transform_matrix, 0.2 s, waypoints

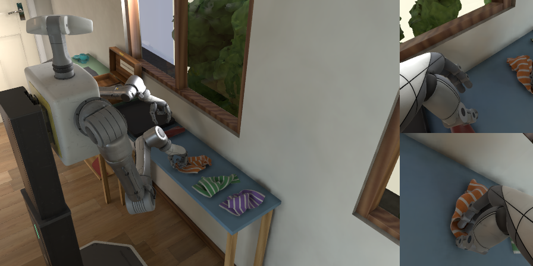R 499 -16 17, 0 0 -100, 93 -37 0, 13, tips 15 32 135, 26 62 135, 7 61 135, -11 44 71. L 542 191 152, -9 -33 -94, -97 26 0, 40, tips 14 -23 134, 26 -79 135, 7 -79 135, -11 -44 71. Base. Camera -283 -1148 1137, 52 65 -56, 79 -61 3
right matrix: 0.370 0.929 0.000 0.499 0.929 -0.370 0.001 -0.016 0.001 0.000 -1.000 0.017; gripper: 0.013; thumb: 0.015 0.032 0.135; index: 0.026 0.062 0.135; middle: 0.007 0.061 0.135; ring: -0.011 0.044 0.071
left matrix: -0.240 -0.967 -0.086 0.542 -0.910 0.255 -0.328 0.191 0.339 -0.001 -0.941 0.152; gripper: 0.040; thumb: 0.014 -0.023 0.134; index: 0.026 -0.079 0.135; middle: 0.007 -0.079 0.135; ring: -0.011 -0.044 0.071
base: 0.000 0.000 0.000

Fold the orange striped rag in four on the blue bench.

right matrix: 0.371 0.929 0.004 0.501 0.929 -0.371 -0.003 -0.018 -0.002 0.005 -1.000 0.014; gripper: 0.001; thumb: 0.017 0.041 0.134; index: 0.026 0.057 0.135; middle: 0.007 0.056 0.135
left matrix: -0.240 -0.967 -0.086 0.543 -0.910 0.255 -0.328 0.190 0.339 0.000 -0.941 0.152; thumb: 0.014 -0.022 0.134; index: 0.026 -0.079 0.136
base: 0.000 0.000 -0.001
